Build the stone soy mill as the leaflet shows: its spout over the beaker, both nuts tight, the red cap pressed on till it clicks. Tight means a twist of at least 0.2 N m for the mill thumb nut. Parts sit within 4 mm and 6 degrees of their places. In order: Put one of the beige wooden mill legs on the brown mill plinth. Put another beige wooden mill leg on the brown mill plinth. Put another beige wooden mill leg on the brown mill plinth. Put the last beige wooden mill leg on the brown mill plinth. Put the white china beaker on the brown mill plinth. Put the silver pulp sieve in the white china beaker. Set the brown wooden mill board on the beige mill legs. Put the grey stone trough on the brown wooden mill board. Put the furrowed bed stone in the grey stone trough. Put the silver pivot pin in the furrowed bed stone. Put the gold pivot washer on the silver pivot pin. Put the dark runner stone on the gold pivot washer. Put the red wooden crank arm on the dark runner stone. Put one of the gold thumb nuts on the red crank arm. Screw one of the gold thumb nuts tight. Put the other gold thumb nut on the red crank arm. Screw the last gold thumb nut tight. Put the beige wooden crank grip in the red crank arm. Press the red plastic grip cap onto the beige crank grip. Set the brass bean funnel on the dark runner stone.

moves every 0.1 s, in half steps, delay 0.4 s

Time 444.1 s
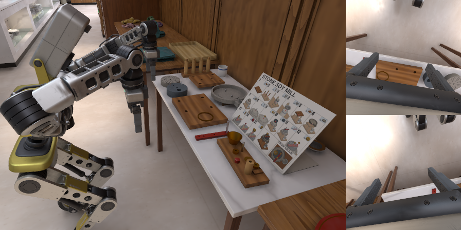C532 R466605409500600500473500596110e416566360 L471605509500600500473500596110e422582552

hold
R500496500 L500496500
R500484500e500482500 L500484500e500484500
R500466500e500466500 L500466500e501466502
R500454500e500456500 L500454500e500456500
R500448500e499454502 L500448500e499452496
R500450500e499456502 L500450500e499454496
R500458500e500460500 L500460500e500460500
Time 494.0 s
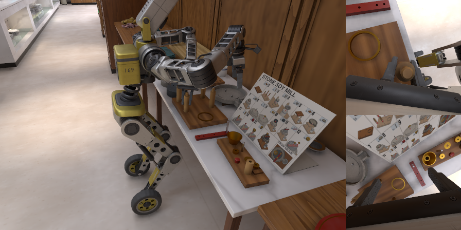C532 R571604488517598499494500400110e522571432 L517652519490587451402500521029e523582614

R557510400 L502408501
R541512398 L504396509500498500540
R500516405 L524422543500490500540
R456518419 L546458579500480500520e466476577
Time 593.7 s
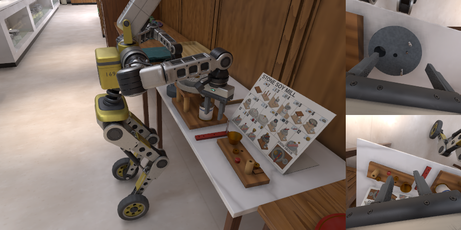C532 R535612428500600500426500567047e466569412 L504655596500600500469500595110e464585654

hold
L500500500
L500500500500500500460
L500500500500500500460
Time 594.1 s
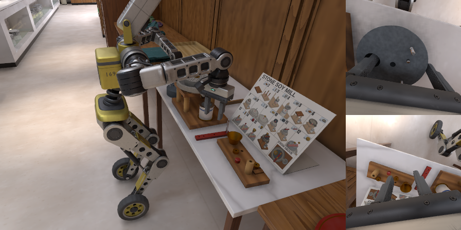C532 R535612428500600500426500567047e466569412 L504666596500600500470500595110e466590653

L500500500500500500460
L499500498500500500490
L499500498500500500490
L499500498500500500490
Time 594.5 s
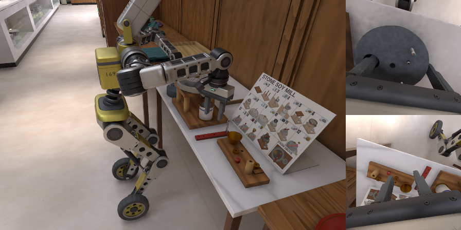C532 R535612428500600500426500567047e466569412 L504666596500600500470500595095e466590653

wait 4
L504478499
L510458499500496500500
L542440501498482499500
L570428506497468497500
L585430509497460497500
L583438507497458497500e529474478
L576446505499458496500e531476475
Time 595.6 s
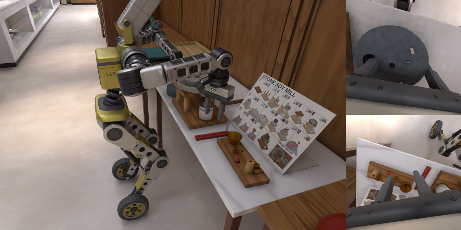C532 R535612428499600500426500567047e466569412 L505664596499600501469498595095e466589653

L573446502499456496500e530476473
L564448498499456496500e528480474
L557448495499456496500e524480475
L547450492499456498500e526482473
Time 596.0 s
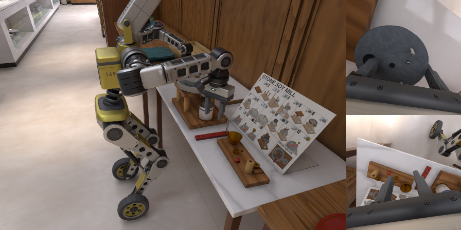C532 R535612428499600500426500567047e466569412 L519653598498600500447499585095e472584649

L545452490499456496500e524482473
L542452487499458496500e523480471
L540452485499458496500e520480472
L535452483499456496500e521480470
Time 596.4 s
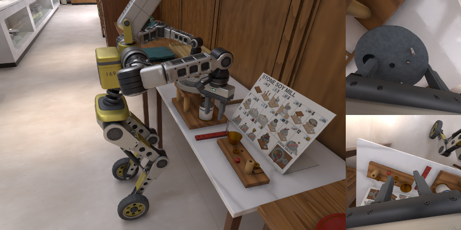C532 R535612428499600500426499567047e466569412 L534644598499600501421499562095e479580642

L533452483499456496500e517478471
L530452480499456496500e515478471
L527452478501456496500e517478469
L524450475501458498500e516476465
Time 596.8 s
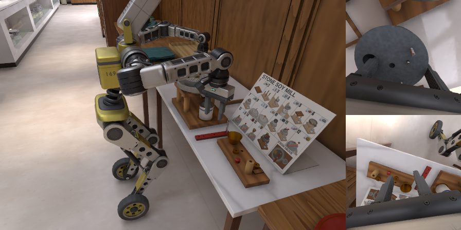C532 R535612428499600500426500567047e466569412 L545635596498600500404498527095e485577635

L523452475501458498500e512476466
L520452474501456496500e510478468
L518452475501456496500e512478466
L515452471501458498500e507476465
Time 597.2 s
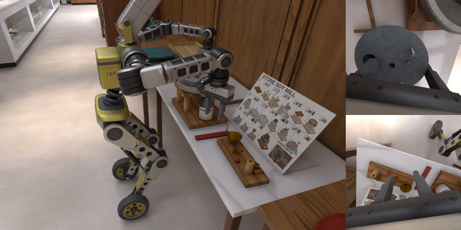C532 R535612428499600500426499567047e466569412 L551628591499600500400499493095e490574628

L510454468501458498500e507476465
L505458465501456496500e503478472
L501462465501456498500e501480473
L496466462501456498500e502480475
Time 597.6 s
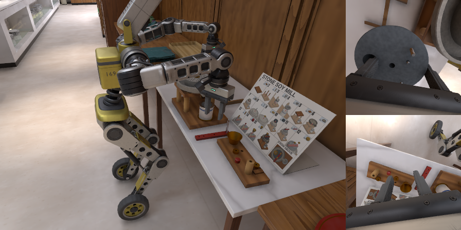C532 R535612428499600500426499567047e466569412 L556621586499600500407499463095e493570620

L491468459501456498500e500480477
L487470458501456498500e497478480
L485468458503458497500e496476478
L483470457504458499500e496478476
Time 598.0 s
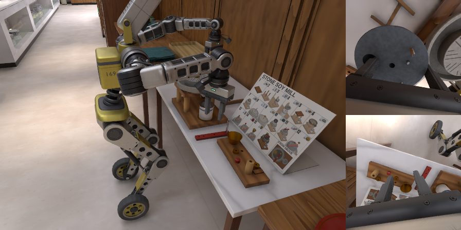C532 R535612428499600500426499567047e466569412 L558613578499600499428498431095e495566613

L480470454502456499500e496478476
L475472451501456498500e495476481
L470472448501456498500e493474481
L460474442502456499500e492474477
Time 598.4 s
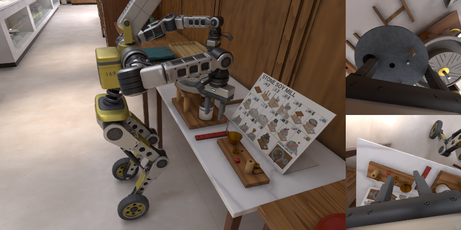C532 R535612428499600500426499567047e466569412 L555609569499600499455499411095e495563608

L453478438502458499500e491472475
L445484434502460499500e491472475
L443486432502462501500e490472471
R498500501 L447488441502468501500e492476471
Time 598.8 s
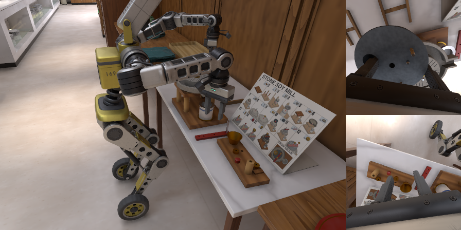C532 R535612428499600500426499567047e466569412 L551606560500600499484499401095e494559604

L460488457504476499500e492480477
L478488479502488499500e496488485
Le498494492
L501488502
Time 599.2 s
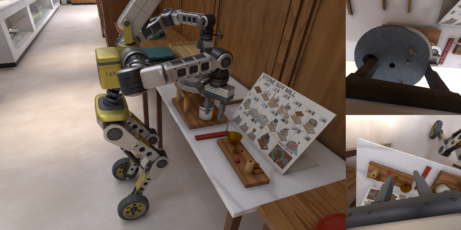C532 R535612428499600500426499567047e466569412 L540604545500600499516499401095e493554600

hold
L498490501504500501500
L496500499506500498500
L496510499506498498500
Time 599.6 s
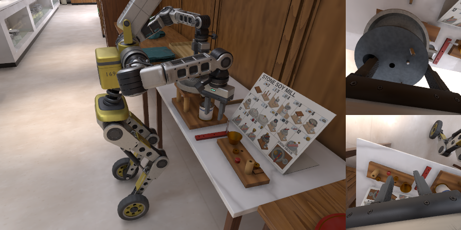C532 R535612428499600500426499567047e466569412 L533604537500600499530499405095e492552597

L496514499
L498512501
L499514502
L499518504
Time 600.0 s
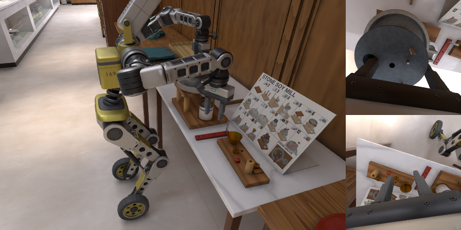C532 R535612428499600500426499567047e466569412 L534604537500600500531500405095e492552597

L497518505
L499510502
L499498502
hold
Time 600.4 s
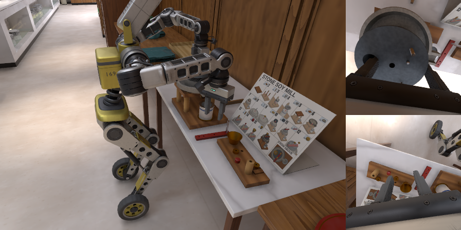C532 R535612428499600500426499567047e466569412 L533611537501600501531500405095e493554597

L499492502504500499500
hold
R497500505500498500484 L499504502502502499515
R490510525500492500500
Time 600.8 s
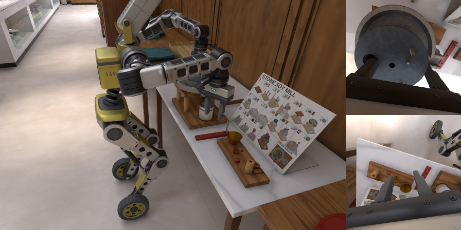C532 R535612428499600500426499567047e466569411 L533615538501600501531500405095e494555598

R485522552499486498500 L499498502502500499500
R480534580499476498500 L499474502
R478542599500466500500 L496444509
R491550606501458502500 L485442539503498497500
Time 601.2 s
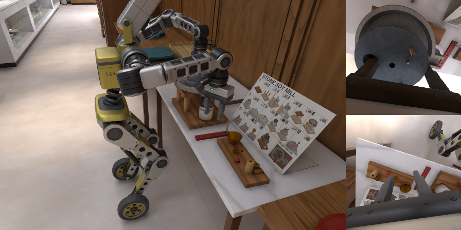C532 R535612429499600500425499566047e466569412 L533615538501600500531500405095e494555598

R507554606502452501500 L475460577503494497500e462464568
R528556600502448499500 L467478604503490495500
R548558589500446500500 L462492615504488493500
R571558572500448500500 L461500620504486493500
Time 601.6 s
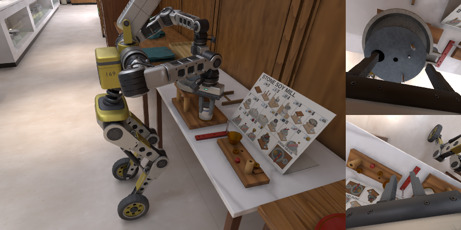C532 R531621448500600499413500549031e468570411 L532607540502600501531501405110e492553598

R588556560502452499500e598602557 L462502622504486493500
R599552544499458498500 L462506622506486492500
R601544531499464498500 L461510620506486492500
R584536519499476498500 L461516620505486495500
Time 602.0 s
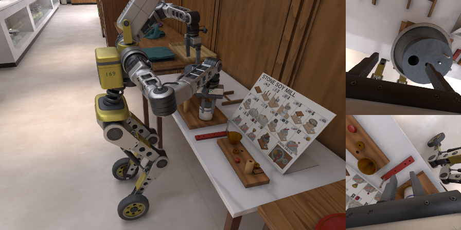C532 R539633469500600500401500511031e489588414 L525603563507600504539501408110e482547617

R561524511499486498500 L459520620505486495500
R534512503499492498500 L459522620506486492500e408538568
L461522620506488492500e404544558
L461520618504488493500e404556552
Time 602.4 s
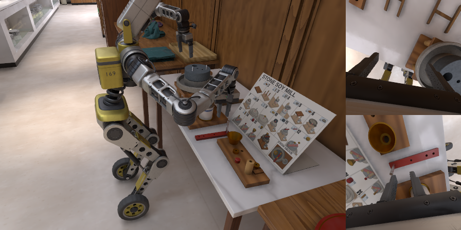C532 R560644478499600500402499481031e508607427 L517604589513599508549501413110e466548638

L464520613505490495500e412560542
L471516593503492497500e430550527
L479512568501494498500e450538515
L489506536
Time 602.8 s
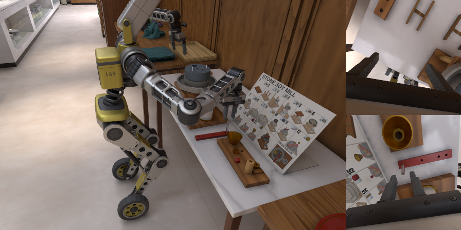C532 R566647479500600500403500476031e513610433 L509608612518598512556500417110e446557654

hold
L500502500502500501500
L500500500
R500502500
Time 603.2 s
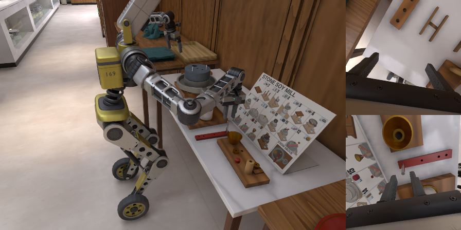C532 R566647478500600500403500476031e513609432 L502611634521597515561499421110e430569661

R500524500
R500548500
R500558500
R500556500
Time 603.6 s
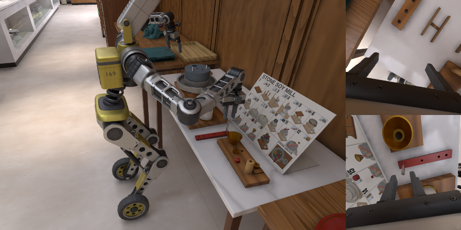C532 R566647478500600500403500477031e513609432 L502612634520597516561500421110e429569661

R500544500
R500530500
R500514500
hold
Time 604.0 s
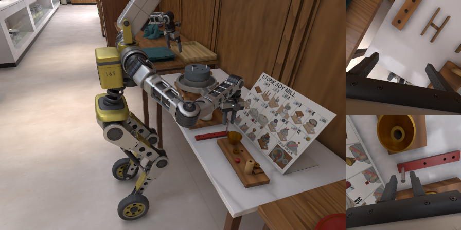C532 R566657478500600500403500477031e512612432 L502612634520597516561500421110e429569661

hold
R500500500500500500469
hold
hold
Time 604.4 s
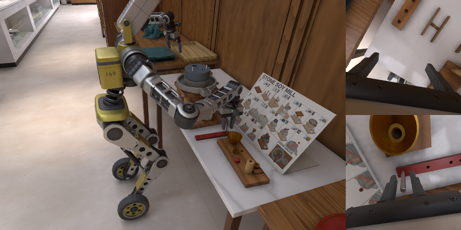C532 R566662478500600500403500477031e511614432 L502612634520597516561500421110e429569661

hold
hold
hold
R501480502
R500454508500496500500
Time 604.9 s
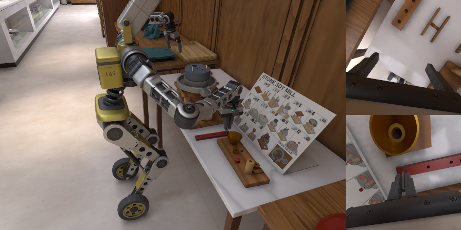C532 R566662478500600500403500477009e511614432 L502612634520597516561500421110e429569661

R498426532500478500500
R495408559500460500500e539476531
R493396574500450500500e551450538
R487392578501446502500e552432540
R481392577501442502500e546422540 L500500500
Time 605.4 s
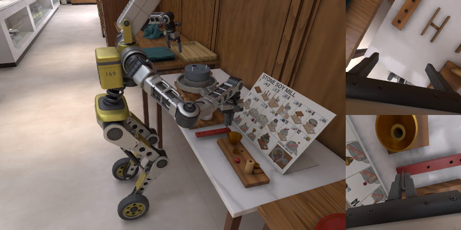C532 R566658479500600500403500475009e511613432 L502612634520597516561500421110e429569661

R476392575500440500500e537414538
R471394570500438500500e529412540 Le500500500
R465400565500436500500e518408537
R462406560500436500500e509410535
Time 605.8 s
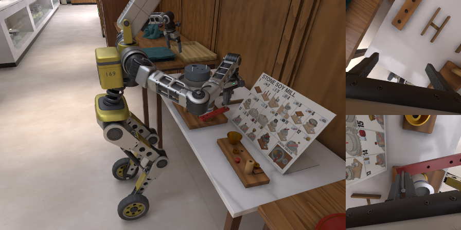C532 R563633496500600500421500439009e521603440 L502612634520597516561500421110e429569661

R458412554502436499500e503418534
R453422550501436502500e496422530
R452434544501436502500e489426528
R450452538500436500500e484436519
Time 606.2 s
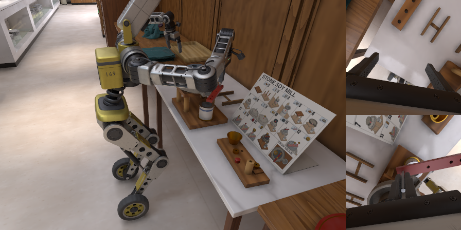C532 R557610511500600499459500409009e528583449 L502612634520597516561500421110e429569661

R448470530500436500500e483446513
R446480524500436500500e481452507
R448486522500436500500e487470507
R449490518500436500500e496488507
